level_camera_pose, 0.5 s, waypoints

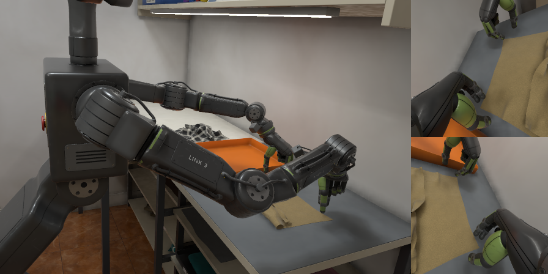R 379 469 922, 1 100 -1, 37 1 93, 34, tips 12 7 124, 21 57 125, 4 57 125, -10 40 66, -22 39 60. L 286 468 1125, 0 100 1, -94 0 33, 35, tips 13 -7 124, 21 -57 125, 4 -57 126, -10 -40 66, -21 -39 59. Base. Camera 1318, 2 30 95, 100 -7 0
R595617480501600499537501593034t500500500i500500500m500500500r500500500l500500500 L572617531500600501406500533035t500500500i500500500m500500500r500500500l500500500 B500500500

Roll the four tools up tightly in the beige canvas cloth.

R595619481502600499535500594034l501500499 L574620529500600501406500534035i500499500
